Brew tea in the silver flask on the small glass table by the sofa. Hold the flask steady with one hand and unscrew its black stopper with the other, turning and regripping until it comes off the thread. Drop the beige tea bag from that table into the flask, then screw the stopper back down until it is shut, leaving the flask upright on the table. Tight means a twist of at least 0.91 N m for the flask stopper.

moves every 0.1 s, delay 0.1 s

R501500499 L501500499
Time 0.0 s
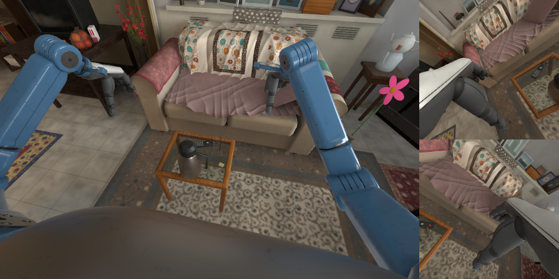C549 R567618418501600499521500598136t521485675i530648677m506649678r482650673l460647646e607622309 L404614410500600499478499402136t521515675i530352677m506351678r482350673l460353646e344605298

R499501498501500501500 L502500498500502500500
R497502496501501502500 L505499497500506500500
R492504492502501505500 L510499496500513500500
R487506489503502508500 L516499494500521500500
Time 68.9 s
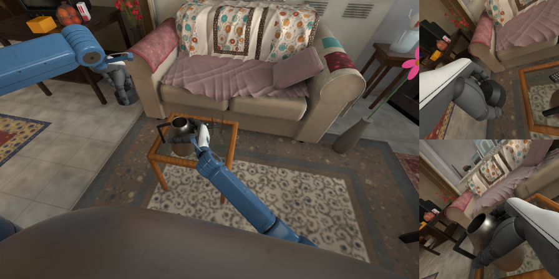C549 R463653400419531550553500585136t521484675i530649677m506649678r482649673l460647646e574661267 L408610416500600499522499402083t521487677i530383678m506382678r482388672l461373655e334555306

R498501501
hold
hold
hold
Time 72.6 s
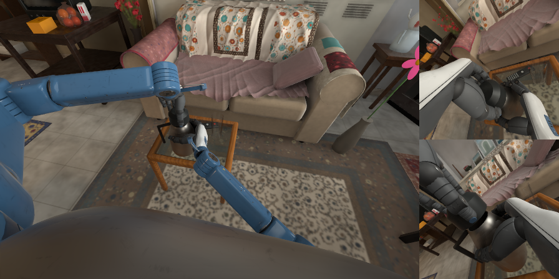C549 R461654401420531551553499585111t524504677i531631678m506641678r483642673l461635652e572661268 L465627400500600500521500402083t521487677i530383678m506382678r482388672l461373655e362567341

L501505499500499500500
Rm500489501l500498501 L501506499
L501506499
L501506499
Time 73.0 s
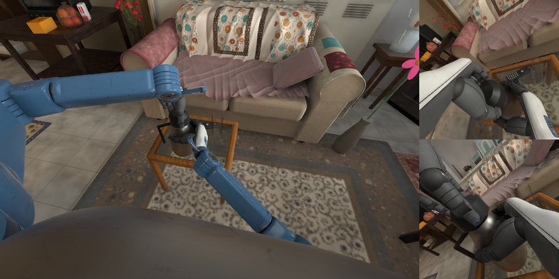C549 R461654401420531551553499585111t523504677i531631678m506641678r483642673l461636652e572661268 L466630400500600500522500403083t521487677i530383678m506382678r482388672l461373655e362569341

L501505499
L500504499
Rt495536498l500499500 Le499497500
L499500499
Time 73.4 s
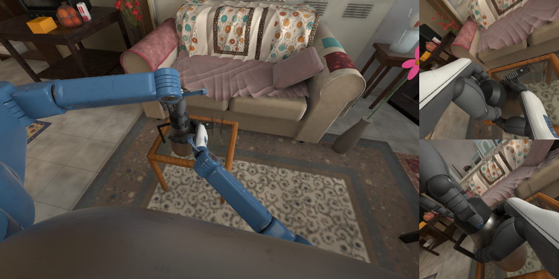C549 R461654401420531551553499585111t523504677i531631678m506641678r483642673l461636652e572661268 L466632400500600500522500403083t521487677i530383678m506382678r482388672l461373655e362569341

L498500500
Rt494537498m500489500r501495501l500497501 L498500499
L499500497
L502500496
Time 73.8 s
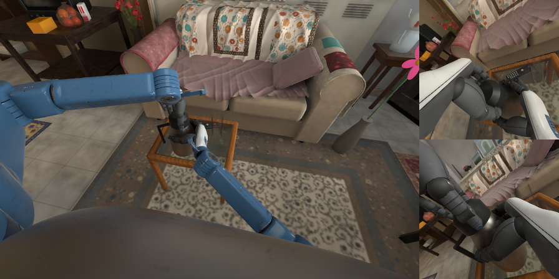C549 R461654401420531551553499585111t523504677i531631678m506641678r483642673l461635652e572661268 L465632400500600500522500403083t521487677i530383678m506382678r482388672l461373655e362569340

L504500497
L505500498
Rt493537497l500499501 L505500500
L503500502
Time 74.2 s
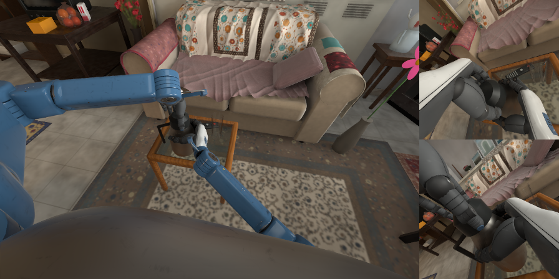C549 R461654401420531551553499585111t523503677i531631678m506641678r483642673l461635652e572661268 L466632399500600500522500402083t521487677i530383678m506382678r482388672l461373655e363569341

L502500504
Rl500501499 L500500503
Rl500502499 L499500502
Rl500499501 L497500501
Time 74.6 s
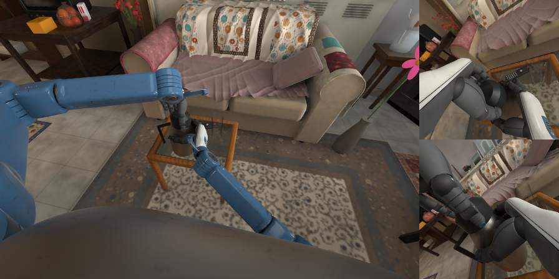C549 R461654401420531551553500584111t523504676i531631678m506641678r483642673l461636651e571662268 L466632401500600500522500403083t521487677i530383678m506382678r482388672l461373655e363569342

Rl499497502 L496500500
Rt494536498l499501500 L496500499
Rl500498501 L495500498
L495502497
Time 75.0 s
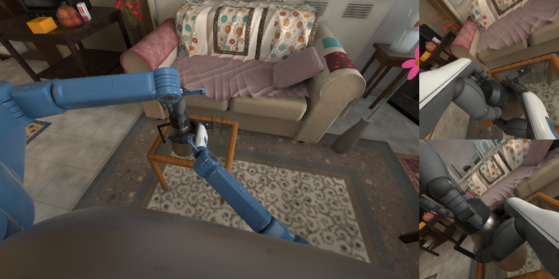C549 R461654401420531551554500584111t522504676i531631678m506641678r483642673l461637651e571662268 L465631401500600500522500402083t521486677i530382678m506381678r482388672l461373655e362569340

R501500500 L502500500
L503500500
hold
hold
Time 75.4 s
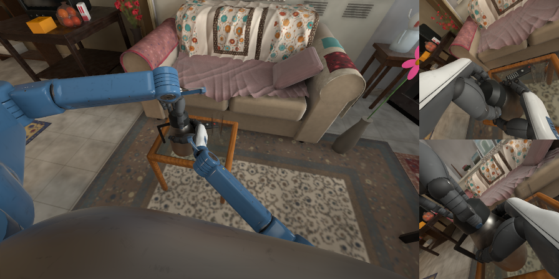C549 R461654401420531551553500585111t521504676i530631678m506641678r483642673l461636651e571661268 L465631401500600499522499403083t521487677i530382678m506381678r482388672l461373655e362569340

R500501499
hold
L500500499501502500500
L500501499501505500500
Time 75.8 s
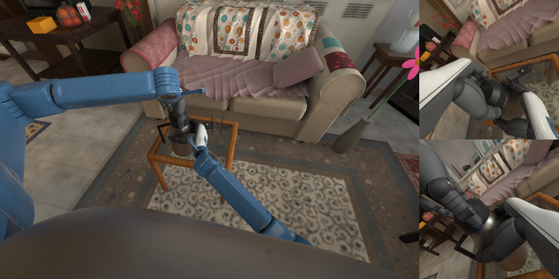C549 R461654401420531551553500585111t521504676i530631678m506641678r483643673l461636651e571661268 L465631401500600499522499403083t521487677i530382678m506381678r482388672l461373655e362569340

L501501498500511500500
Rt497537498r500495501l502499501 L501501498500520500500
L501501498501528500500
R500501499 L501501497501535500500e475491476
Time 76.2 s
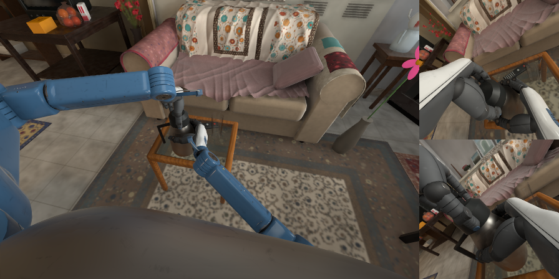C549 R461654401420531551553501585111t521504676i530631678m506641678r483643673l461636651e571661268 L465632401500600499505499400083t522487677i530382678m506381678r482388672l461373655e358568337

L501501497501538499500
L501501497500535498500
L500501497500532498500e486490485
L501501497500531498500
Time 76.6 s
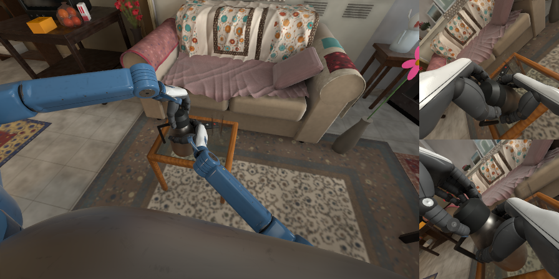C549 R461654401420531551553500585111t521504676i530631678m506641678r482643673l461637651e572661268 L465632401498600499454499411083t521487677i529383678m505381678r482388672l461373655e349565329

L501501497500530499500e496491496
L500501497500528499500
L500500497500527499500
L500500497499528499500
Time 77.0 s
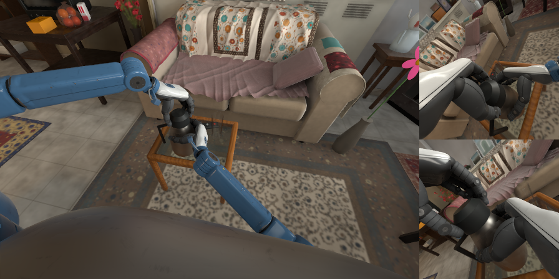C549 R461654401420531551554500584111t521504676i530631678m506641678r482643673l461637651e572661268 L465632400499600500420499441083t520487677i529383678m505381678r482388672l461373655e347561326

L501500497499528499500
L500500498499528500500
L500500498499530500500e514516514
L500500498499534500500
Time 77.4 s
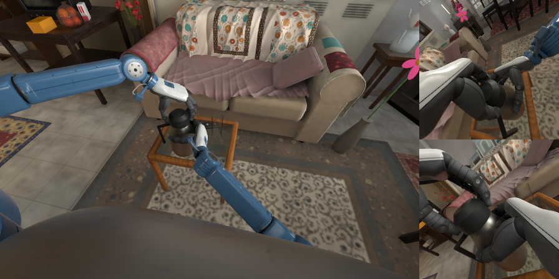C549 R462653401420531551554500584111t521504676i530631678m506641678r482643673l461636651e572662268 L465631399500600500402500479083t520487677i529383678m505381678r482388672l461373655e349562329

L500500497499538500500
L500500497499542501500
Rt498537498i498481501 L499500497499545501500
L500500498499543501500
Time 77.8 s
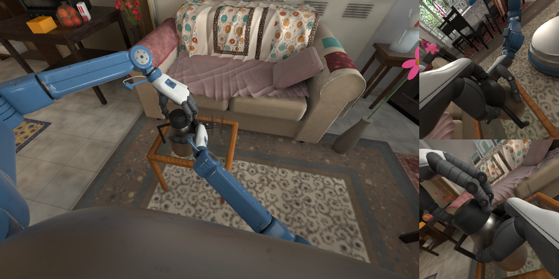C549 R462653401420531551554500584111t521504676i530631678m506641678r482643673l461636651e571662267 L464631399501600501406500535083t520487677i529383678m505382678r482388672l461373655e359569337

L500499498499538502500
L500499498499528502500e529496522
L500499498499518502500t504465495m501512497
L500498497499509502500
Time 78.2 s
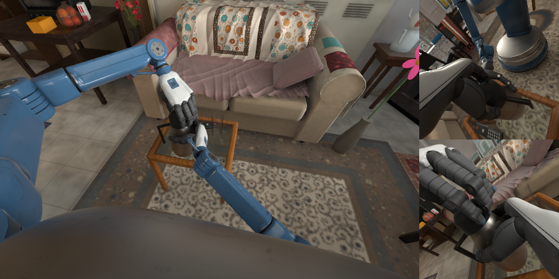C549 R461654400420531551554500584111t521504676i530631678m506641678r482642673l461636651e571662267 L463632399502600501439500579083t520488677i529384678m505383678r482388672l461373655e371570347

hold
L500499498499501501500
hold
hold
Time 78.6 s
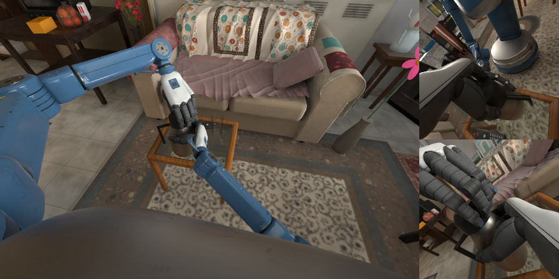C549 R461654400420531551554500584111t521503676i530630678m506641678r482642673l461636651e571662267 L463632399501600501446500584083t521488677i529384678m505383678r482388672l461373655e374570349

Rt499537498 L500498497t502469497i500515498m501510498
Lt501487500i500506500m500504500
L500497498t500501500i500499500m500499500e502496502
Lr500499500l500499500
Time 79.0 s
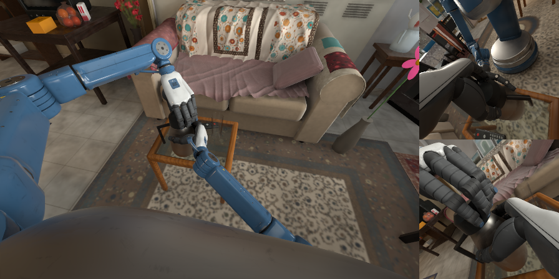C549 R461654400420531551554500584111t521503676i530630678m506641678r482642673l461636651e571662267 L463632399500600500446500584084t521489677i530384678m505383678r482388672l461373655e374570349

L500498498i500498500r500498500
Lt500498500m500498500l500498499
Lt500499500i500497500m500497500r500497500l500496499
L500500499501499501500t501502500i500493500m500493500r500493500l499492497
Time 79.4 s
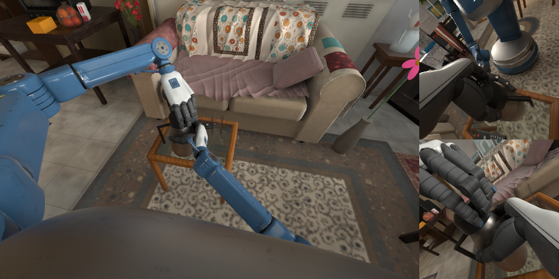C549 R461654401420531551553500585111t521504676i530631678m506641678r482642673l461636651e571662267 L463631399501600499446501584090t521493677i530382678m505381678r482387672l461375655e374569350

L500500499501493501500t501505500i500490500m500491500r500486500l499490496
L500500500500486501500t501508500i500489500m500490500r500484500l500490496
L499501501500474500500t500505500l500494498
L500501500501462500500t500501500l500498499e469498477
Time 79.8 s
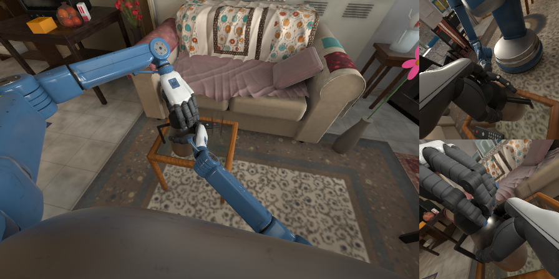C549 R461654401420531551553500585111t521504676i530631678m506641678r482642673l461636651e571662267 L463631399500600500438500578105t521498677i530372679m505372678r482373673l460364651e372569348

L500500500501456500500t500498500l500502501
L501500500501455498500t500498500e464494469
L501500500501458498500l500499500e467486471
L500500499501461498500t500499500l500501500
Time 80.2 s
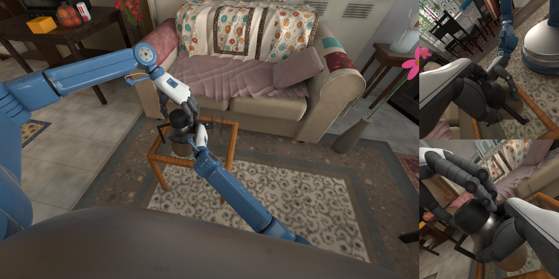C549 R461654401420531551553500585111t521504676i530631678m506641678r482642673l461636651e572661268 L464632399498600499404498528109t521499677i530369678m505369678r482368673l461364651e358568337

L501500499502465498500l500502501
L500501499502469498500l500502501
L501500499502471499500
L501500499501471499500e490493489
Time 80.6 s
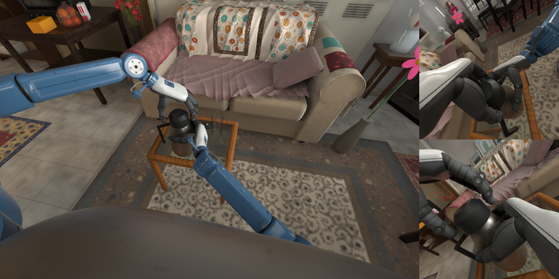C549 R461653401420531551553500585111t521504676i530631678m506641678r482642673l461636651e572661268 L464631399499600499403499474108t521498677i530369678m505369678r482368673l461365652e349563328

L501500499501472499500e495499493
L501500500502473500500e496509494
L501502500502472500500e500518497
L502501500501470500500e506525502
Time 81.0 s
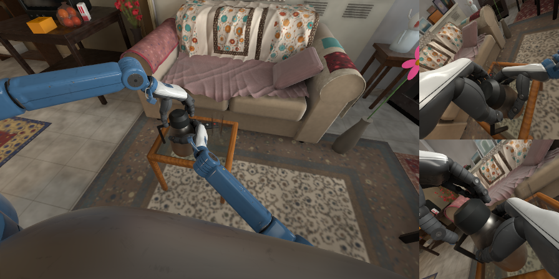C549 R461654401420531551553500585111t521504676i530631678m506641678r482642673l461636651e572661268 L464632400500600499423499436108t521498677i530369678m505369678r482368673l461366652e346564325

L501500500501469500500e509525505
L501500500501475501500
L501501500501484501500
L501500500501493501500
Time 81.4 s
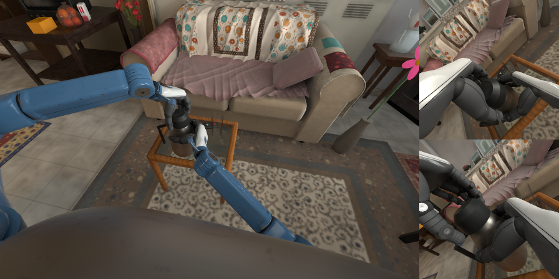C549 R461654401420531551553500585111t521504676i530631678m506641678r482642673l461636651e572661268 L465632400501600499459500409108t521498677i530369678m505369678r482368673l461366652e349573326

hold
hold
hold
Lt500496500i500502500m500504500r500504500l500503501
Lt500495500i500503500m500505500r500505500l500504502
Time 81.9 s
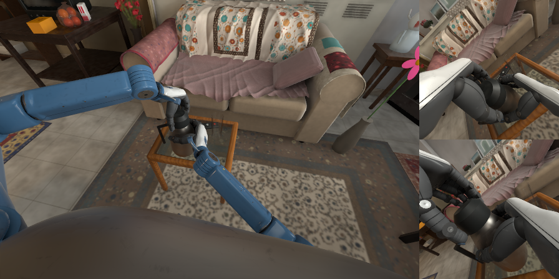C549 R461654401420531551553500585111t521504676i530631678m506641678r482642673l461636651e572661268 L464632400500600500462500407108t521498677i530369678m505369678r482368673l461366652e349573327

Lt500495500m500505500r500505500
Lt500495500i500503500m500505500r500505500l500504501
Lt500495500i500503500m500505500r500505500l500504501
Rt500537498 Lt500495500i500503500m500505500r500505500l500503500
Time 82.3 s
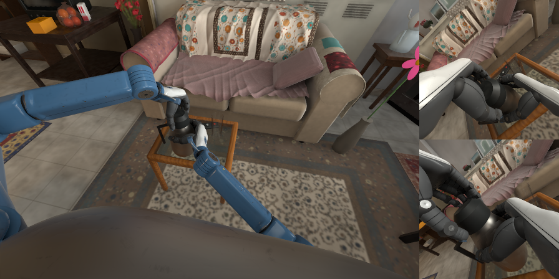C549 R461654401420531551553500585111t521504676i530631678m506641678r482642673l461636651e572661268 L464632400500600500462500407098t522493677i529372678m505375678r482374672l461373655e349573327

Lt500495500i500503500m500505500r500505500l499499499
L501501499t500495500i500503500m501500500r500505500
Lt500496500i500503500m500499500r500505500
Lt500501500i500503500r500505500
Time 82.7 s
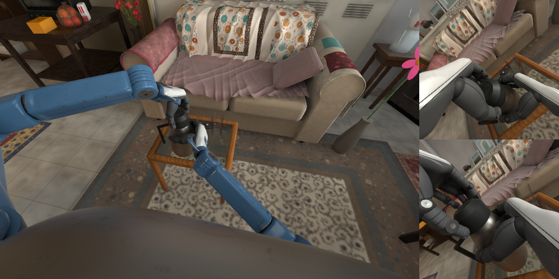C549 R461654401420531551553500585111t522504676i530631678m506641678r482642673l461636651e572661268 L465632400500600500462500407088t522487677i529376678m506377678r482382672l462381657e349573327

Lt500501500i500504500r500505500l499491497
Lt500494500i500501500m500502500r500498500
Lt501480499i500508500m500505500r500496500
Lt502468496i500515499m500509499l498495499
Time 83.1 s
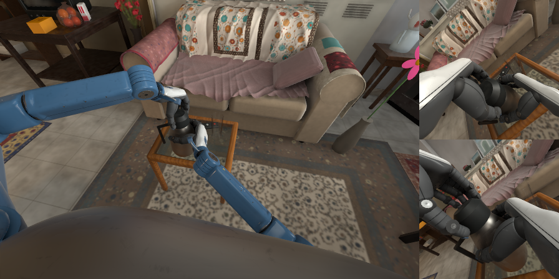C549 R461654401420531551553500585111t522504676i530631678m506641678r482642673l461636651e572661268 L465632400500600500462500407088t521487677i529378678m505377678r482386672l462378656e349573327

Lt502466495i500517499m500510499
Lt502466495i500519499m501512499
Li500520499r500502500
Lm501512498
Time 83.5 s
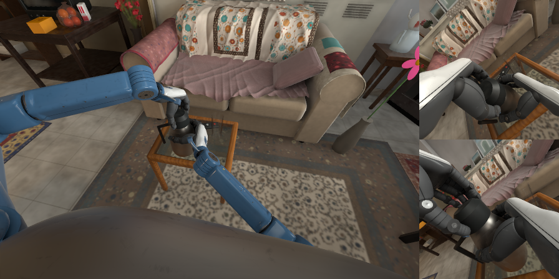C549 R461654401420531551553500585111t522504676i530631678m506641678r482642673l461636651e572661268 L464632400500600500462500407084t522483677i530378678m505378678r482382672l461375656e349573327

Lt502466494m500512498
L501500500500505500500
L500500499500514500500
L500500499500523500500e493488494
L500501499500527500500e493480496
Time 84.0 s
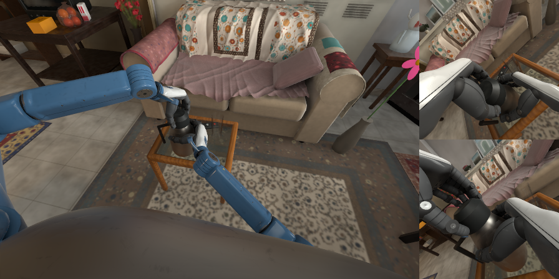C549 R461654401420531551553500585111t522504676i530631678m506641678r482642673l461636651e571662268 L464632400500600500454500411083t522483677i530378678m505378678r482384672l461374655e348573326

L500501499500529500500e495475499
L500501499500529500500
L500500499499528499500e501492503
L500500499499528499500
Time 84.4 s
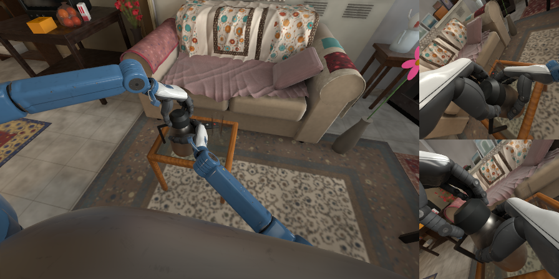C549 R461654401420531551553500585111t522504676i530631678m506641678r482642673l461636651e571662268 L464632400499600501421500439083t522483677i530379678m505378678r482384672l461374655e346565325

L500500500499528500500
L500501499499528500500e512501514
L501501499499530500500
Rt498537498l501500500 L501501500499532501500
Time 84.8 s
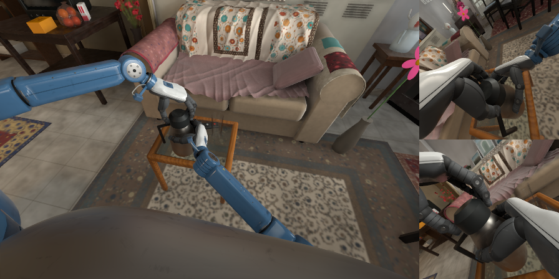C549 R461654401420531551554500584111t522504676i530631678m506641678r482642673l461636651e571662267 L463632400500600501402500483083t522483677i530378678m505378678r482384672l461374655e350565329

L501501499499532501500e522505523
L501501499499529501500
L501501499499525501500
L501501499499521501500
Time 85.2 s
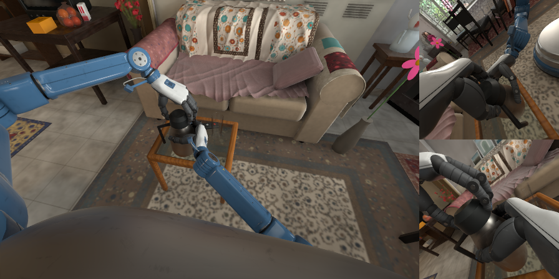C549 R462654401420531551554500584111t522504676i530631678m506641678r482642673l462637651e571662267 L463632400501600501403501523083t522483677i530378678m505378678r482384672l461374655e356566335

L501501499499518501500
L501501498500517502500
L501501498500517502500t496466495i500520499e517498515
L500501498499517501500
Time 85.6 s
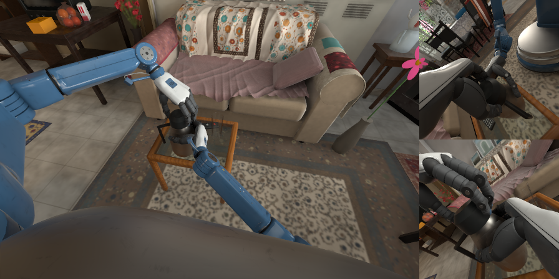C549 R461654401420531552554500584111t522504676i530631678m506641678r482642673l462637651e571662267 L463632401501600501413500549083t527483677i529378678m505379678r482384672l461374655e363568341

R500501500 L500501498499518501500t493466494m502510499
L500501498499519502500t491466494
L500501498500517502500
L500501498500513501500t489467494m503511498
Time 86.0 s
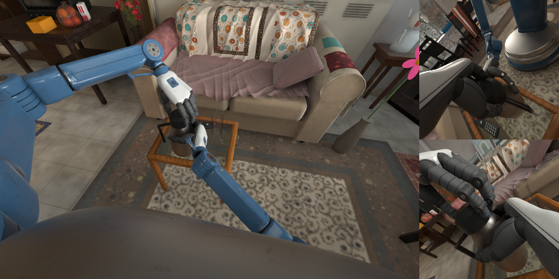C549 R461653401421531553556499583109t522504677i530630678m506640678r482643673l462637651e569662266 L464632401501600500428501569083t528482677i528377678m504379678r482384672l461374655e370568347

Rr501494501l499500500 L499501498500510501500
L499501498500510501500t488467494
L499501498500510502500
Rt497536498l500498501 L499501498500510502500t486467494i503522499
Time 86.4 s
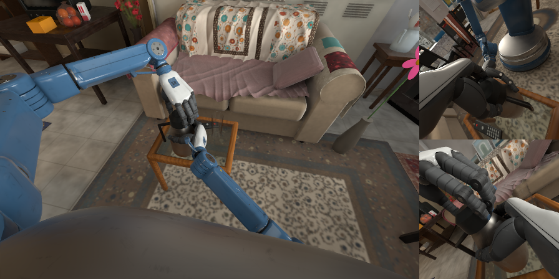C549 R461653401422531554556499583109t522504677i530629678m506639678r482643673l461638651e568662266 L464632401501600500434501575083t528482677i527377678m504379678r482384672l461374655e371568348

R500500499500500500500 L501500499500500500500
Lt484467494
hold
Rr501494501l501500500
